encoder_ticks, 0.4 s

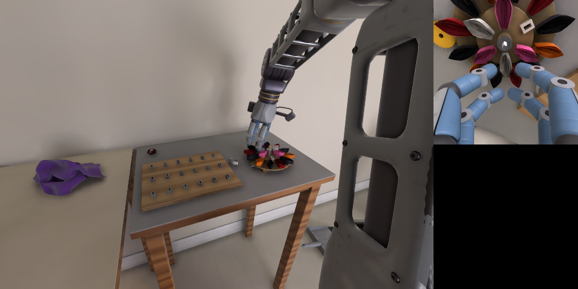R joints 20 13 102 9 62 -160, 797 -146 63, 10 10 -99, -71 70 0, 23, tips 18 -19 147, 18 20 147, -18 10 144, -18 -10 144. Torso joints 125. Base. Head -19 28. Camera 327 160 344, 83 -29 -47, -33 -94 0
2280,2191,3206,2146,2757,233,23,18,-19,147,18,20,147,-18,10,144,-18,-10,144,125,0,0,2048,1830,2367

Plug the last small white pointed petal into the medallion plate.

2219,2175,3192,2069,2819,636,21,18,-18,146,18,19,147,-18,17,146,-18,-17,146,125,0,0,2048,1831,2367
